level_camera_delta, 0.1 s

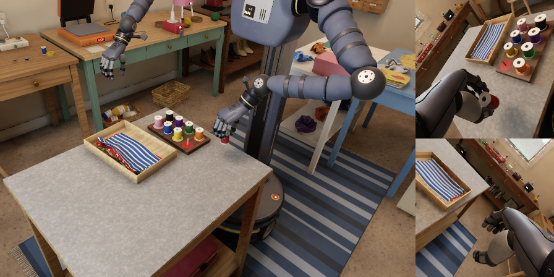R -364 572 1218, -4 100 -8, -46 -9 -88, 52, tips 15 13 124, 21 80 125, 3 80 126, -13 80 122, -27 83 109. L 111 625 896, 1 100 0, 97 -1 25, 26, tips 16 -27 125, 21 -68 125, 4 -68 126, -13 -62 122, -28 -65 109. Base. Camera 1525, 4 59 81, 100 -7 0

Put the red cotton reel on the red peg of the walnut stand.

R500500500500500500499t500500500i500500500m500500500r500500500l500500500 L472501509500501501485t500490498i500505499m500504499r500500500l500499500 B500500500
